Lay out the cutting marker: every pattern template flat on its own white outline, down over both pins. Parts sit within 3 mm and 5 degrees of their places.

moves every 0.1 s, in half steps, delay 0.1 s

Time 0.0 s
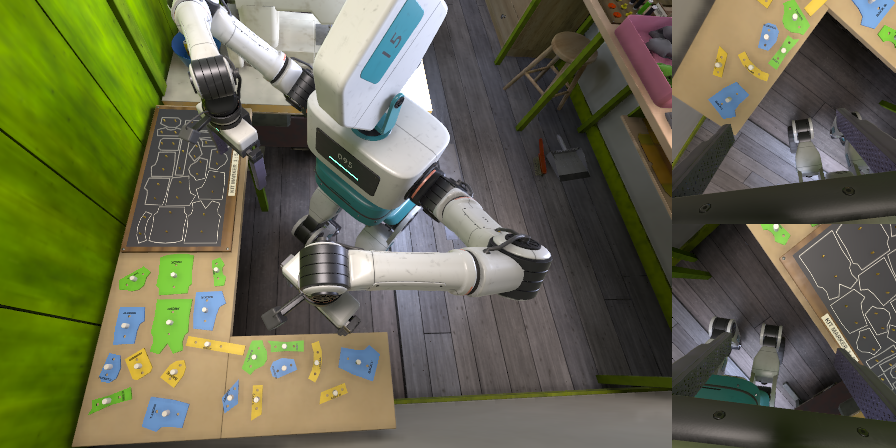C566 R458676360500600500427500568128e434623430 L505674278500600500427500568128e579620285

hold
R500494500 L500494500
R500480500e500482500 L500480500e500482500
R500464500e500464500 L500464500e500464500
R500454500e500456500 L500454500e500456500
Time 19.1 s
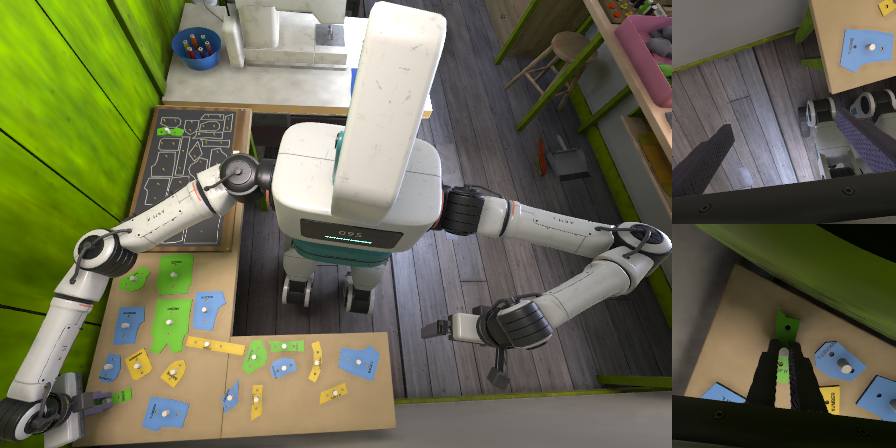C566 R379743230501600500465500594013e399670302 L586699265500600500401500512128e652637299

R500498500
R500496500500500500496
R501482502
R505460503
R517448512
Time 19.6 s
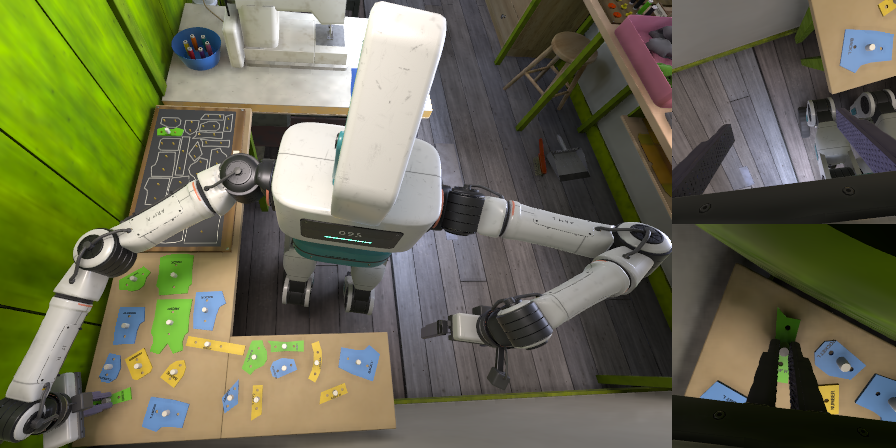C566 R379741230501600500465500594012e398670303 L586699265500600500401500512128e652637299

R535446523500498500500
R552456538500494500500
R569472549502492499500
R576486554502494499500
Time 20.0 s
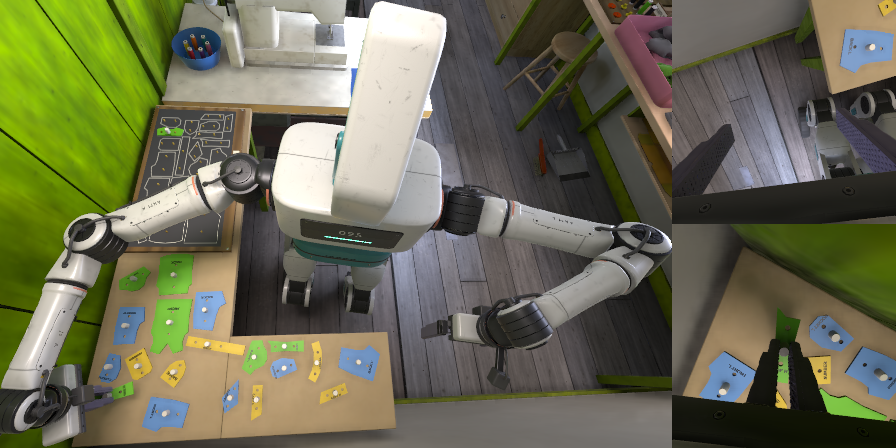C566 R386730235500600499463500593012e394666310 L586699265500600500401500512128e652637299

R570496551502494499500
R554502541
R539502528503496497500
R521502516
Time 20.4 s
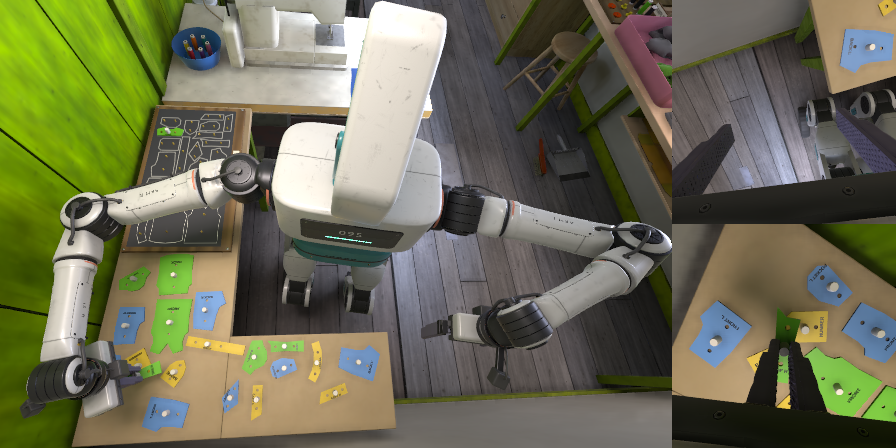C566 R401729246499600499459500591012e390665320 L586699265500600500401500512128e652637299

R508502506
hold
R500500500
hold
B498500497
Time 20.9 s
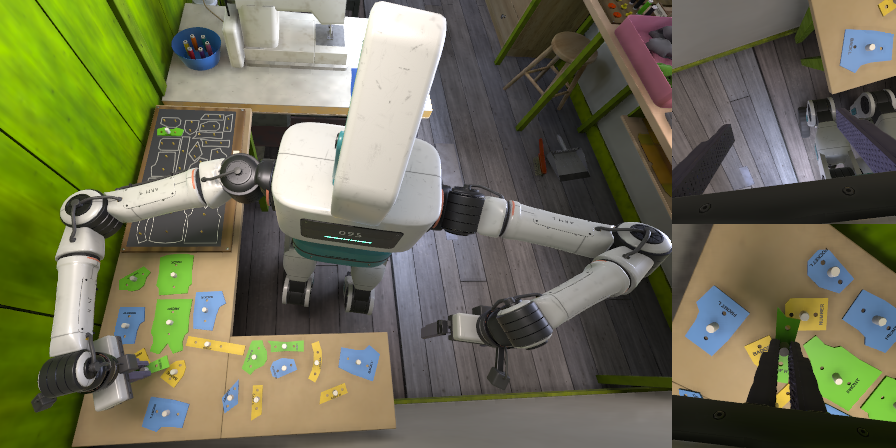C566 R403729248500600501458499591012e390665321 L586699265500600500401500512128e652637299

B493500487
B486500474
L498498501 B479501461
R498498504 B474501450
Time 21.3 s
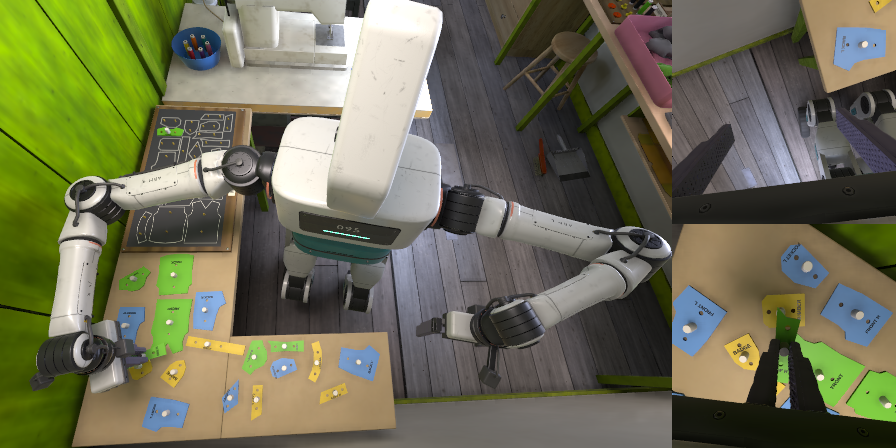C566 R399729259500600501463499593012e389665329 L582699266500600500402500517128e651637297

B469502440
L498500501 B465502433
L498500501 B462502429
B462503427
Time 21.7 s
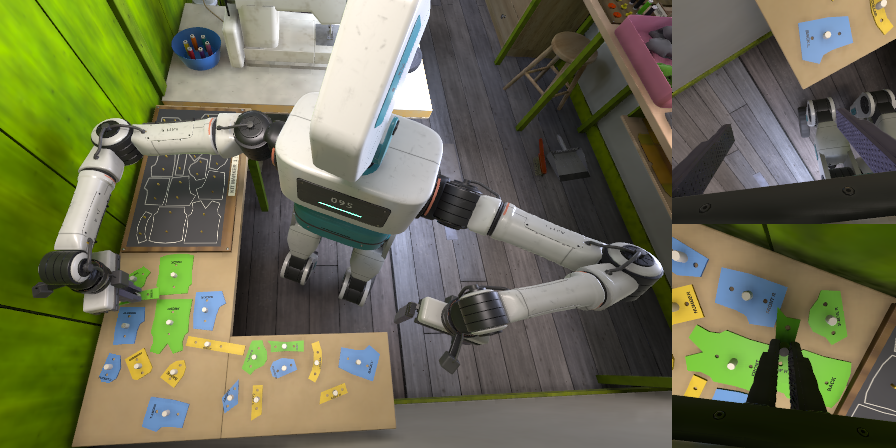C566 R387729298500600501481500598012e391665367 L568699270500600500407500536128e642637289

B462503427
R500500500 B464502431
B467502437
B471502444
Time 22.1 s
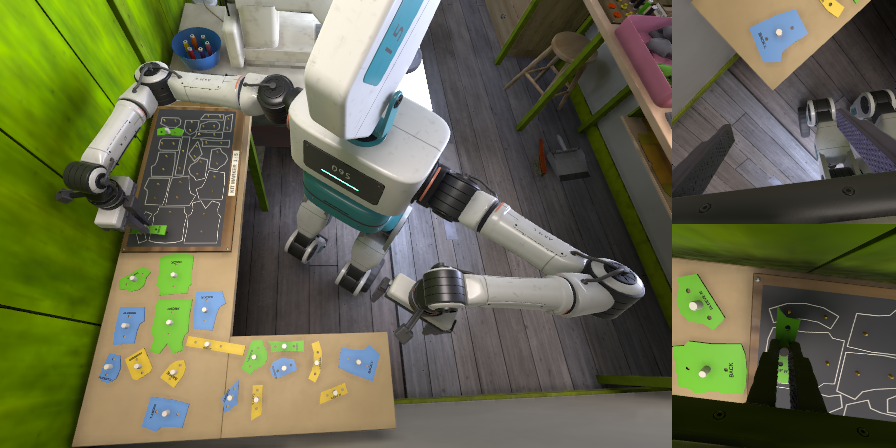C566 R383729346500600500503500600012e402665413 L554699279500600500417500555128e630636281

B476501454
R500500497 B483501467
L502500499 B490500480
R502500496
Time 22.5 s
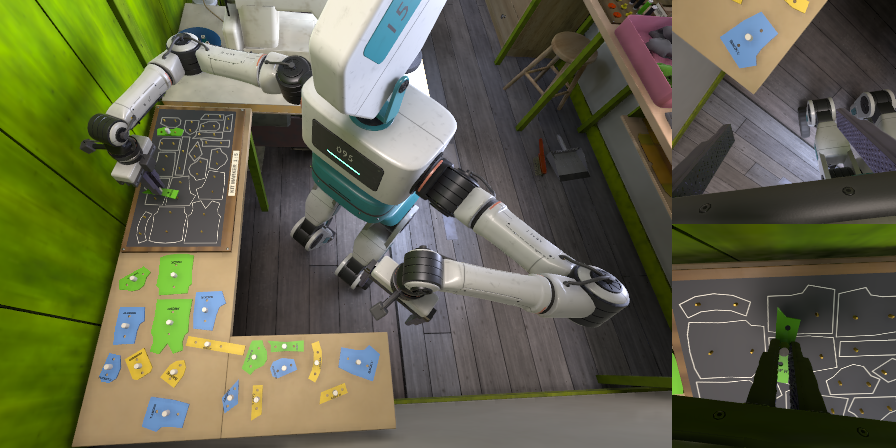C566 R386729373500600500516500599012e415665441 L547699286500600500424500565128e622636277

R502500496
hold
hold
hold
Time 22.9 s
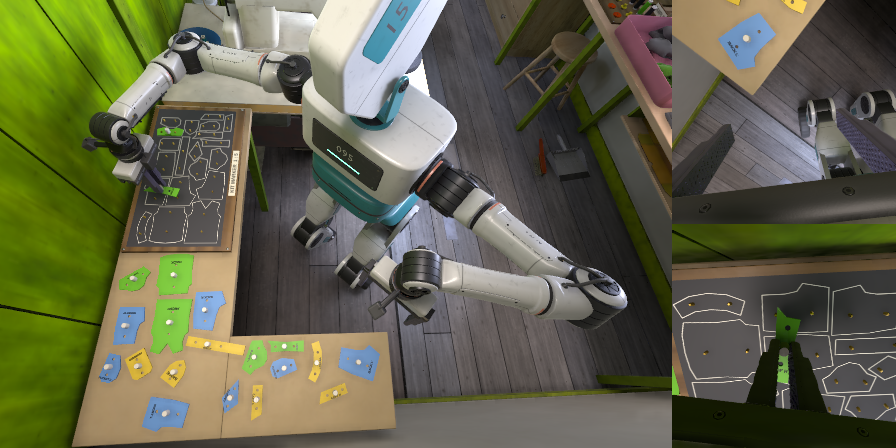C566 R386729374501600501516499599012e416665442 L547699285500600500425500566128e621637277

R506488513500498500500
R513474528
R521464547500496500500
R529462564500492500500
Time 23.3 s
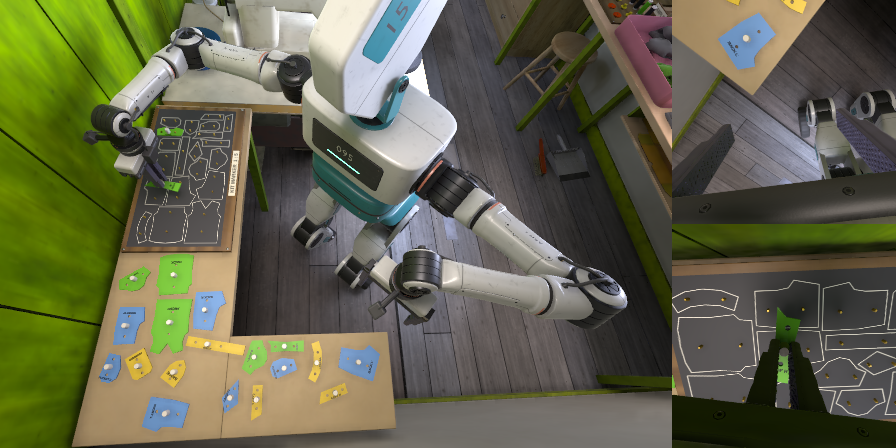C566 R389724380500600500514500599012e418663448 L547699286500600500425500566128e621637277

R535464583502490499500
R539468595500490497500
R539478600500490497500
R537486602502490499500
